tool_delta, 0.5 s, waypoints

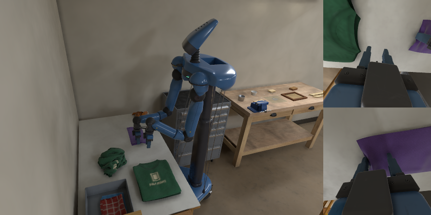R -185 1191 1537, 0 100 0, -32 0 95, 56. L -77 1079 1344, -8 100 0, -25 -2 97, 35. Base. Camera 1206, 1 48 88, 100 -3 0

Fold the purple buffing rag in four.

R500500504500500500493 L500500500 B500500500
